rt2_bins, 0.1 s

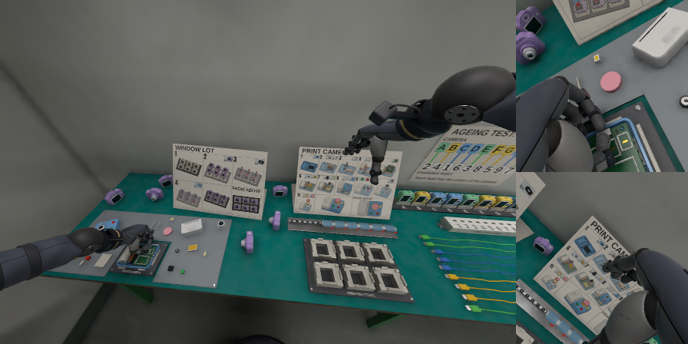R 451 -307 387, 0 0 -100, 100 0 0, 96, tips 15 -12 123, 21 106 124, 4 106 125, -13 107 122, -28 104 102. L 487 363 25, -11 -14 -98, -99 13 9, 0, tips 17 -36 107, 19 -54 108, 6 -45 63, -10 -43 56, -22 -42 51. Base. Camera 134 -9 656, 76 -8 -65, -11 -99 0

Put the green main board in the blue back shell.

0 128 128 128 128 128 128 0 128 128 128 128 128 128 128 128 128 128 128 128 128 128 128 128 128 127 128 128 128 255 128 128 128 128 128 128 128 128 128 128 128 128 128 128 128 128 128 128
